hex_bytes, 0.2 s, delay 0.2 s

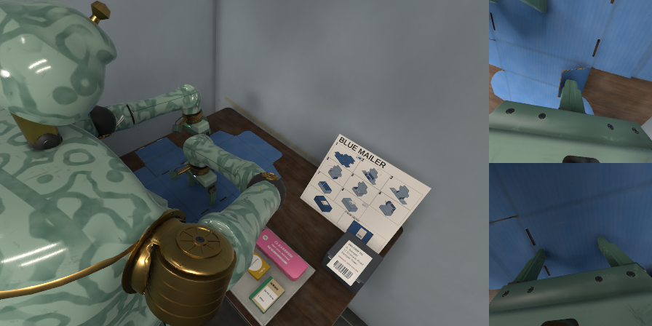R -86 797 641, 1 100 1, -69 0 72, 100. L -104 753 821, 20 97 -12, -66 22 72, 0. Base. Camera 1532, 6 71 71, 100 -8 0

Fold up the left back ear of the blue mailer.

80080080080080080017480B8018908208007FBFFA800800800
